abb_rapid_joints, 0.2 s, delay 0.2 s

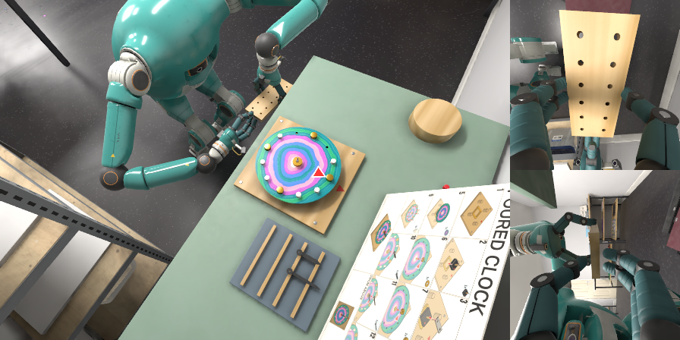R joints 54 68 -37 119 -23 34 -101, 427 -38 695, 2 100 0, 2 0 -100, 22, tips 0 -20 145, 12 19 146, -12 19 147. L joints 124 59 -71 124 -83 91 92, 428 76 705, 0 0 -100, 100 -2 0, 73, tips 0 46 145, 12 -45 146, -12 -44 146. Torso joints 197. Base. Camera 910 -452 1594, -34 27 -90, 76 64 -10
T_ROB_R: MoveAbsJ [53.7,68.2,-36.7,118.9,-23.4,33.8,-101.4], vmax, fine, tool0;
T_ROB_R: g_MoveTo 21.9;
T_ROB_R: Set_thumb [0.0,-19.8,145.2];
T_ROB_R: Set_index [11.5,19.3,146.1];
T_ROB_R: Set_middle [-11.5,19.0,146.6];
T_ROB_L: MoveAbsJ [123.8,59.3,-71.1,124.0,-83.4,91.4,91.8], vmax, fine, tool0;
T_ROB_L: g_MoveTo 73.1;
T_ROB_L: Set_thumb [0.0,45.7,145.0];
T_ROB_L: Set_index [11.5,-44.5,146.5];
T_ROB_L: Set_middle [-11.5,-44.5,146.4];
Set_torso [197.4];
Set_base [0.0,0.0,0.0];

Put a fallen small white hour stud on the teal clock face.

T_ROB_R: MoveAbsJ [65.8,90.3,-42.6,128.0,-31.0,31.2,-81.8], vmax, fine, tool0;
T_ROB_R: g_MoveTo 22.0;
T_ROB_R: Set_thumb [0.0,-19.8,145.6];
T_ROB_R: Set_index [11.5,19.5,146.4];
T_ROB_R: Set_middle [-11.5,19.2,147.0];
T_ROB_L: MoveAbsJ [123.5,59.3,-69.8,124.0,-82.9,92.5,78.1], vmax, fine, tool0;
T_ROB_L: g_MoveTo 58.1;
T_ROB_L: Set_thumb [0.0,3.4,133.2];
T_ROB_L: Set_index [11.5,-9.6,139.5];
T_ROB_L: Set_middle [-11.5,-9.5,139.5];
